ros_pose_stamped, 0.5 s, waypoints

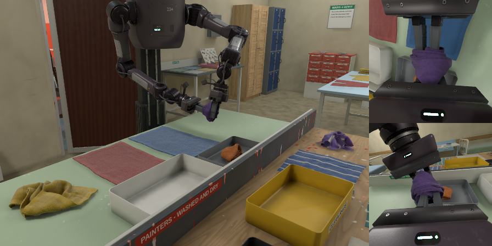R 486 58 193, 83 50 -25, 50 -87 -6, 11. L 507 76 174, 2 -26 -96, -50 83 -24, 20. Base. Camera 1564 -671 562, -83 46 -31, 49 87 0
right_pose: {position: {x: 0.4859, y: 0.0583, z: 0.1926}, orientation: {x: -0.767, y: -0.186, z: -0.587, w: 0.180}}
right_gripper: {position: 0.0108}
left_pose: {position: {x: 0.5073, y: 0.0758, z: 0.1737}, orientation: {x: 0.256, y: -0.957, z: 0.131, w: 0.026}}
left_gripper: {position: 0.0196}
base: {forward: 0.0000, left: 0.0000, turn_left: 0.000}

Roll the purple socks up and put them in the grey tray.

right_pose: {position: {x: 0.4816, y: 0.0574, z: 0.1947}, orientation: {x: -0.766, y: -0.186, z: -0.587, w: 0.182}}
right_gripper: {position: 0.0120}
left_pose: {position: {x: 0.5056, y: 0.0734, z: 0.1738}, orientation: {x: 0.256, y: -0.957, z: 0.133, w: 0.027}}
left_gripper: {position: 0.0146}
base: {forward: 0.0001, left: 0.0005, turn_left: 0.000}
